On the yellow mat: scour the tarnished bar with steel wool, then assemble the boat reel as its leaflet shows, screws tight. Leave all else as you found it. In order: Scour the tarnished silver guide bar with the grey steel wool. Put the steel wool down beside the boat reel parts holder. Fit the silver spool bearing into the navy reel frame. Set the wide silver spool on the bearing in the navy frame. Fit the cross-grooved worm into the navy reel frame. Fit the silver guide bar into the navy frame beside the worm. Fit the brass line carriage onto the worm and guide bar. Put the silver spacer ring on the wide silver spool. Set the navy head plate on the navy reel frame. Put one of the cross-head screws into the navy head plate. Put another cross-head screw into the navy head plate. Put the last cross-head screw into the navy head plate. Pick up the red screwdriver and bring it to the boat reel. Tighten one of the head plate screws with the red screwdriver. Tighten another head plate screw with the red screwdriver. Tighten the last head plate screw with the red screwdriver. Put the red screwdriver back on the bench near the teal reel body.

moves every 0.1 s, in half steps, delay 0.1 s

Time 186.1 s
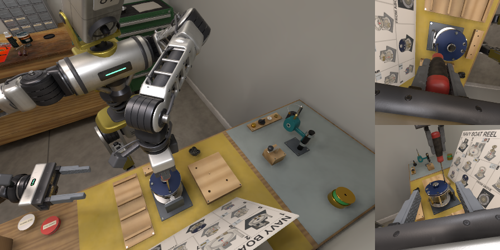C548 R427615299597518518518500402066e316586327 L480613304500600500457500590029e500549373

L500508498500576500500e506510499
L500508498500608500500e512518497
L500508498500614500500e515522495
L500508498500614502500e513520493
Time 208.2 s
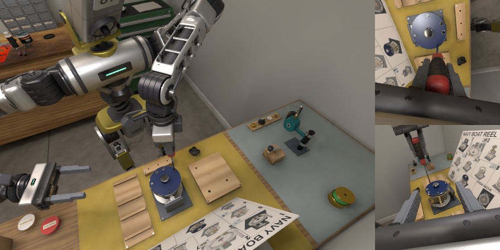C548 R427615299597518518518500402066e316586327 L482613324500600500506500600029e510540387

L500506498500614500500e523530494
L500506498500614500500
L500508498500614500500e519530494
L500508498500614500500e517528494
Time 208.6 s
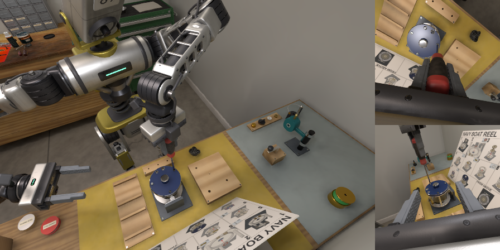C548 R427615299597518518518500402066e316586327 L482613323500600500577500563029e514546386

L500508498500614500500e515526493
L500506498500614500500e513526493
L500508500500614500500
L500508500500616500500
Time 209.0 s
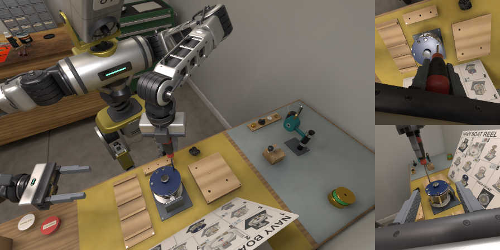C548 R427615299597518518518500402066e316586327 L481613323500600500599500487029e517551385

L500506500500616500500e511524495
L500506500500614500500
L500506500500614500500e508520497
L500508502500614500500
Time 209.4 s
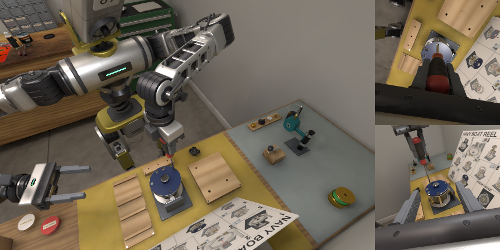C548 R427615299597518518518500402066e316587327 L481613323500600500558500418029e520556384

L500506502500614500500
L500506502500614500500e508522497
L502506500502614500500
L502508500502614500500e506518499
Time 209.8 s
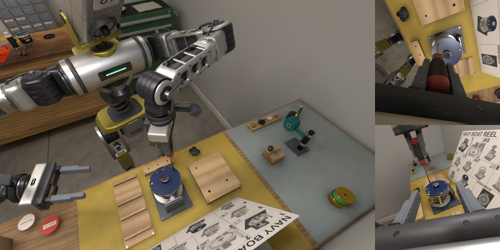C548 R427615299597518518518500402066e316586327 L481613324500600500479500402029e521560384

L502508502500614502500e506518499
L502508502500614502500e508518501
L502508500500614500500e506520499
L502508500500608500500e504518496
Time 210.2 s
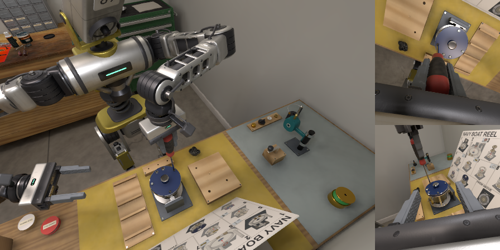C548 R427615299597518518518500402066e316587327 L481613324500600500415500448029e522563383

L502506500500570500500
hold
hold
hold
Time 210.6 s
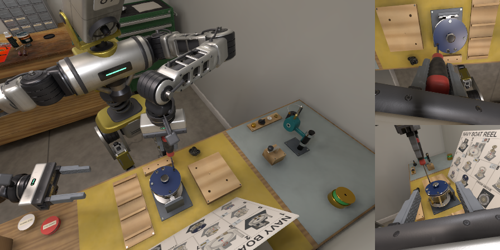C548 R427615299597518518518500402066e316586327 L481613324500600500401500486029e523565383

L500498498500482500500
L500490498500458500500
L500488500500428500500
L498492500500402500500e496482504
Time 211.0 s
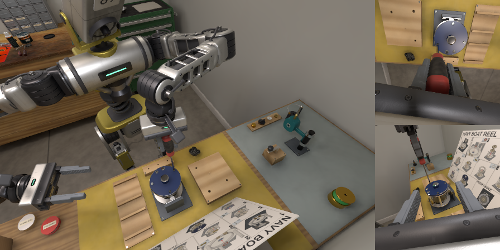C548 R427615299597518518518500402066e316586327 L481612324500600500406500465029e522564383

L498498500500390500500e494478503
L498500498500388500500
L500500498500386500500
L500500498500386500500e494480503
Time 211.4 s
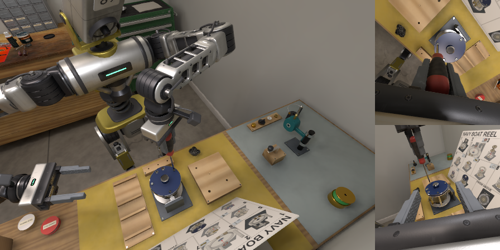C548 R427615299597518518518500402066e316587327 L481612324500600500459500409029e521561384

L500500498500386500500
L500498498500386500500e492478503
L500498498500386500500
L500500498500386500500e491478505
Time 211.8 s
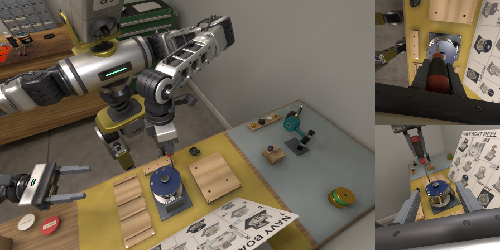C548 R427615299597518518518500402066e316587327 L481611323500600500541500409029e520557384

L502500498500386500500
L502500500500388500500e489476505
L502500500500388500500
L502498500500386500500
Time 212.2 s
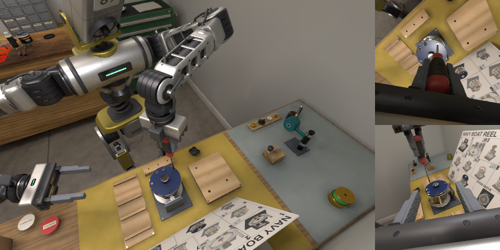C548 R427615299597518518518500402066e316587327 L482612323500600500595500469029e518552385

L502500500500386500500e487476505
L502500500500386500500
L502500500500386500500e483472506
L502498502500386500500
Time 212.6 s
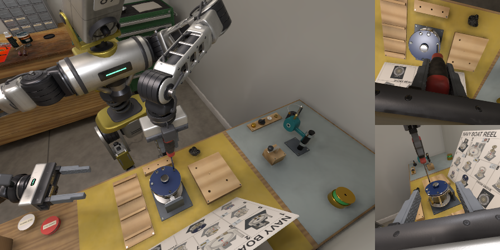C548 R427615299597518518518500402066e316587327 L482612323500600500587500550029e516547386

L500498502500388498500
L500500502500388498500e477472506
L500500502500386500500
L500500502500390500500e477472506
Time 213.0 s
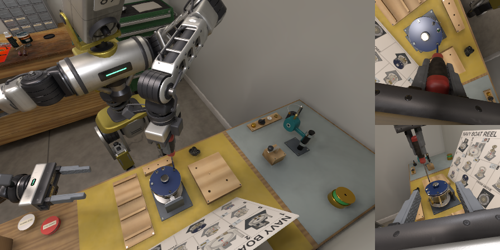C548 R427615299597518518518500402066e316587327 L482612323500600500522500598029e511542387

L500508502500416500500
L500514500498452500500
L500512500500518500500
L500508498500578500500e517520494
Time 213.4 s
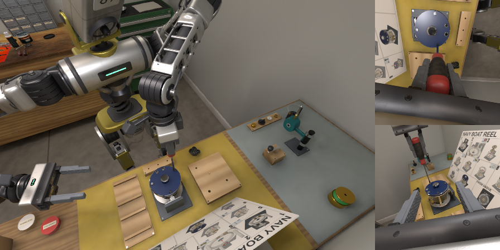C548 R427615299597517518518500402066e316586327 L482613324500600500473500596029e508538388

L500506498500608500500e523526494
L500508498500614500500
L500508498500614500500e523532494
L500506498500614500500e519530494
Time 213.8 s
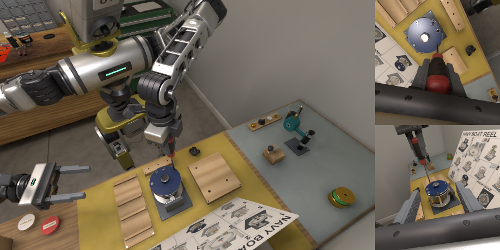C548 R427615299597518518518500402066e316586327 L482613323501600500546500589029e512542387

L500508498500614502500
L500508498502614502500e519528494
L500506498500614500500e515524493
L498506500500614500500
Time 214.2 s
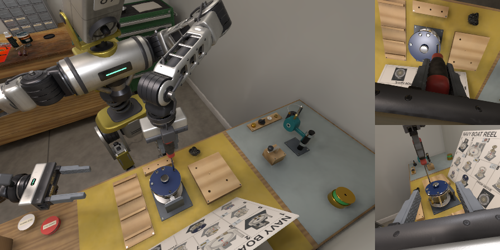C548 R427615299597518518518500402066e316586327 L482613323500600500596500527029e516548386

L500508500500614500500e515528495
L500508500500614502500e512524497
L500506500500616502500e510522497
L498506500500616500500
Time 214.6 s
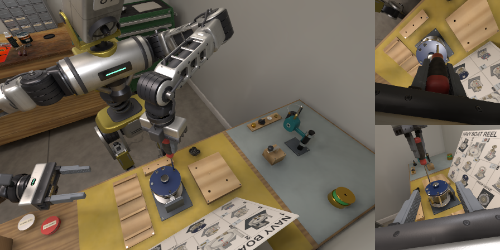C548 R427615299597518518518500402066e316586327 L481613323500600500586500448029e518553385

L498506500500614500500
L500508502500614500500e511526495
L500506502500614502500e510522499
L502506502500614502500
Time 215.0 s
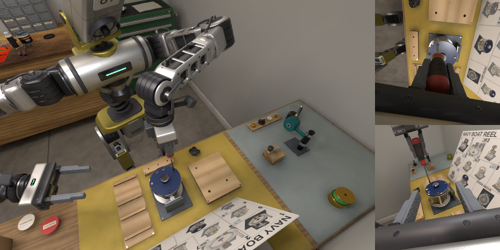C548 R427615299597518518518500402066e316586327 L481613324501600500520500402029e520557384

L502506500502614502500e508522497
L502506500500614500500
L500506502500614500500
L502506502500614500500e506520499
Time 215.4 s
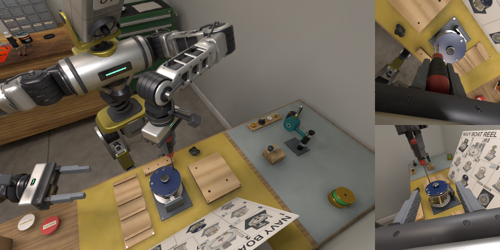C548 R427615299597517518518500402066e316586327 L481613324500600500442500418029e521561383

L504506500502616502500
L504506500502608502500e504514498
L502506500500568500500
L500506500500526500500
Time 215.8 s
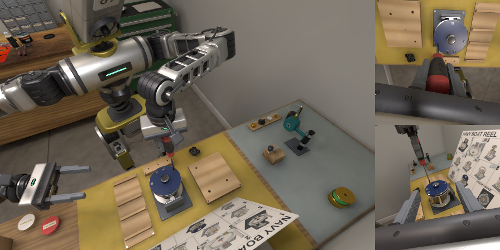C548 R427615299597518518518500402066e316587327 L481613324500600500402500481029e522564383

hold
hold
L500498500500484500500
L500490500500460500500
